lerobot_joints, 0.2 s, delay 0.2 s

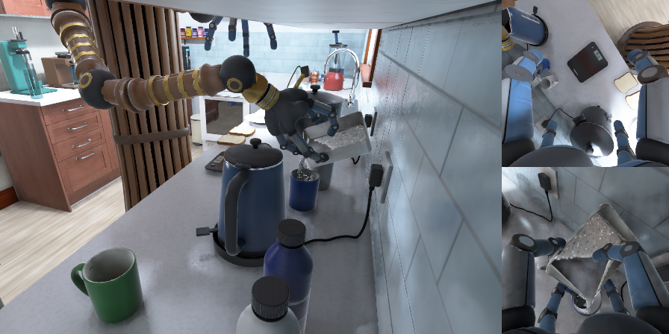R joints -4 53 -48 65 66 -57 86, 804 318 183, 18 78 -60, 76 -49 -42, 105, tips 0 -62 178, 32 0 171, 1 63 179, -62 0 179. L joints -62 100 67 147 -101 -100 -33, 442 246 402, 23 -13 -96, -60 -80 -3, 195, tips 0 110 179, 110 0 179, 0 -110 179, -110 0 179. Torso joints 471. Camera 1360 -172 434, -81 41 -43, 45 90 1
{"right_j1.pos": -3.8, "right_j2.pos": 53.2, "right_j3.pos": -47.7, "right_j4.pos": 64.6, "right_j5.pos": 65.7, "right_j6.pos": -57.4, "right_j7.pos": 86.1, "right_grip.pos": 54, "right_thumb_x.pos": 0.0, "right_thumb_y.pos": -61.7, "right_thumb_z.pos": 178.0, "right_index_x.pos": 31.7, "right_index_y.pos": 0.0, "right_index_z.pos": 170.8, "right_middle_x.pos": 0.6, "right_middle_y.pos": 63.1, "right_middle_z.pos": 178.7, "right_ring_x.pos": -62.4, "right_ring_y.pos": -0.1, "right_ring_z.pos": 178.6, "left_j1.pos": -62.1, "left_j2.pos": 100.4, "left_j3.pos": 67.0, "left_j4.pos": 147.2, "left_j5.pos": -101.0, "left_j6.pos": -100.1, "left_j7.pos": -33.3, "left_grip.pos": 100, "left_thumb_x.pos": 0.0, "left_thumb_y.pos": 109.8, "left_thumb_z.pos": 178.8, "left_index_x.pos": 109.9, "left_index_y.pos": 0.0, "left_index_z.pos": 178.8, "left_middle_x.pos": 0.0, "left_middle_y.pos": -109.9, "left_middle_z.pos": 178.8, "left_ring_x.pos": -109.9, "left_ring_y.pos": 0.0, "left_ring_z.pos": 178.8, "t1.pos": 471.0}

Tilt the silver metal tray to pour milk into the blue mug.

{"right_j1.pos": -3.3, "right_j2.pos": 51.9, "right_j3.pos": -47.1, "right_j4.pos": 65.9, "right_j5.pos": 65.3, "right_j6.pos": -55.9, "right_j7.pos": 86.8, "right_grip.pos": 46, "right_thumb_x.pos": 1.0, "right_thumb_y.pos": -37.8, "right_thumb_z.pos": 171.6, "right_index_x.pos": 32.2, "right_index_y.pos": 0.0, "right_index_z.pos": 170.7, "right_middle_x.pos": -8.2, "right_middle_y.pos": 28.1, "right_middle_z.pos": 168.6, "right_ring_x.pos": -33.4, "right_ring_y.pos": 0.7, "right_ring_z.pos": 171.6, "left_j1.pos": -62.1, "left_j2.pos": 100.4, "left_j3.pos": 66.9, "left_j4.pos": 147.2, "left_j5.pos": -101.0, "left_j6.pos": -100.1, "left_j7.pos": -33.2, "left_grip.pos": 100, "left_thumb_x.pos": 0.0, "left_thumb_y.pos": 109.8, "left_thumb_z.pos": 178.8, "left_index_x.pos": 109.9, "left_index_y.pos": 0.0, "left_index_z.pos": 178.8, "left_middle_x.pos": 0.0, "left_middle_y.pos": -109.9, "left_middle_z.pos": 178.8, "left_ring_x.pos": -109.9, "left_ring_y.pos": 0.0, "left_ring_z.pos": 178.8, "t1.pos": 471.0}
